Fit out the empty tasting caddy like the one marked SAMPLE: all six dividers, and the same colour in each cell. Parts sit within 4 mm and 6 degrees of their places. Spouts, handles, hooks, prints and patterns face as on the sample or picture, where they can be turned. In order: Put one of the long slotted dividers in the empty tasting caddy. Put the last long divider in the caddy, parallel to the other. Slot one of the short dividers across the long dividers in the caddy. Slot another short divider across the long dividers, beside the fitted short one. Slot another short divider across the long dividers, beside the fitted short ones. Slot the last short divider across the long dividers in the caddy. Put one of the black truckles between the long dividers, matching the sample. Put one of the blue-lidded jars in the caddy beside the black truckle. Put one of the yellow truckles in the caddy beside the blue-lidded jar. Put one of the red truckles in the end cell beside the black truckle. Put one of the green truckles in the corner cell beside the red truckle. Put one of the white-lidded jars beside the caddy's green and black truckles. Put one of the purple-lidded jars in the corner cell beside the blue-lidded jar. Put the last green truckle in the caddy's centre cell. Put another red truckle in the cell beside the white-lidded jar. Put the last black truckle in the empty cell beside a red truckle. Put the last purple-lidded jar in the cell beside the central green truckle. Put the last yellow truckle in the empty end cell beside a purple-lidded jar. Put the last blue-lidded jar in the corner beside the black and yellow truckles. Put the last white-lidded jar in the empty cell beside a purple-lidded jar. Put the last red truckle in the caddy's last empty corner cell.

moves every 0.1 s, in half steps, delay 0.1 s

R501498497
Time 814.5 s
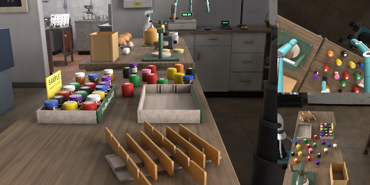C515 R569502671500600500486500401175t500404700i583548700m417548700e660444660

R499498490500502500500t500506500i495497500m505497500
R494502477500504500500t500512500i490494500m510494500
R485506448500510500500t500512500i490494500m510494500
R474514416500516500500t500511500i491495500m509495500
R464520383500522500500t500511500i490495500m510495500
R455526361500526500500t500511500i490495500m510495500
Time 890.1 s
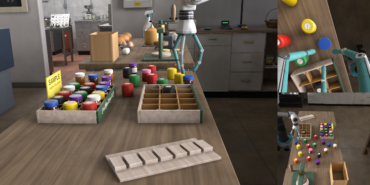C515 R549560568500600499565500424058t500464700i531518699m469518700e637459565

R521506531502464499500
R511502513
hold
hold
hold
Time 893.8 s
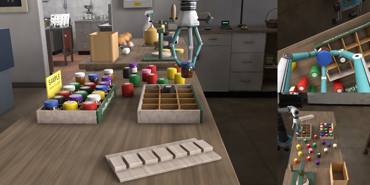C515 R546551542500600500412500453039t500475699i523514699m478514699e635459565

R488506432500620500500
R490504436500616500500
R493504446500596500500
R495502459500572500500
R498500475500544500500
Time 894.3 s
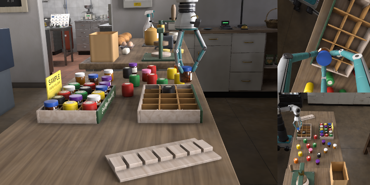C515 R544552530500600500403500526039t500475699i523514699m478513699e628462564

hold
R502498493
hold
hold
hold
R502514499t500517495i475487491m525485490
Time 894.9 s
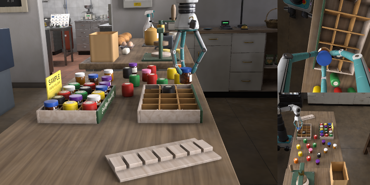C515 R544553528500600500408500539039t500475699i523514699m478513699e626462564

R502534499t500514496i479489492m521487492
R504562499t500512497i481490494m519488493
R502578499t500511498i483491495m517489494
R503574497t500510498i484492495m517490494
R503560497t500507499i488494497m512493497
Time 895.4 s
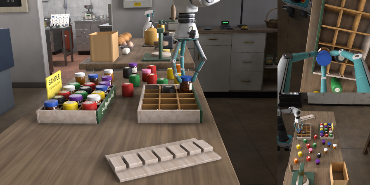C515 R544562529500600500408500539039t500474699i523514699m477513700e625465564

R501536497t500503499i496498499m504498499
R501518497t500500499i501500500m500501500
Rt500499500i501501500m499501500
Rt500499500i501501500m499501500
Rt500498500i502501500m498501500
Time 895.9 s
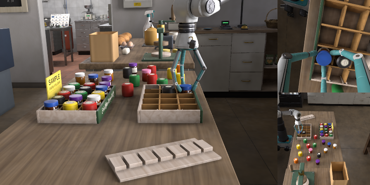C515 R544569528500600500408500539043t500472699i524514699m476514700e623467564

Rt500497500i503502500m497502500
hold
Rt500498500m498501500
R501496497t500498500i501500500
R501482497
R503466501500498500500
